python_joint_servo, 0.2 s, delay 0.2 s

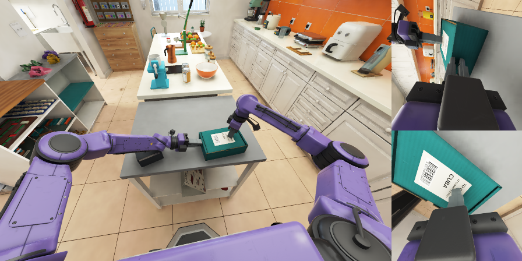R joints 69 56 110 93 -61 -108 21, 535 -274 947, 0 13 -99, 74 -66 -9, 0. L joints 96 14 44 80 -139 41 -60, 528 -97 926, 5 -95 -31, -2 31 -95, 10. Torso joints 783. Base. Head -10 49. Camera 125 -11 1496, 65 -11 -75, -17 -99 0
right.servo_j([1.203, 0.975, 1.922, 1.625, -1.058, -1.880, 0.374])
right.gripper.move(0.000)
left.servo_j([1.681, 0.241, 0.760, 1.398, -2.427, 0.719, -1.051])
left.gripper.move(0.010)
torso.move(0.783)
base.move(0.000, 0.000, 0.000)
head.move(-0.168, 0.851)

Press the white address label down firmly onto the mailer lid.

right.servo_j([1.196, 0.940, 1.908, 1.598, -1.074, -1.859, 0.370])
left.servo_j([1.736, 0.174, 0.700, 1.382, -2.426, 0.682, -0.955])
base.move(0.000, 0.000, 0.001)
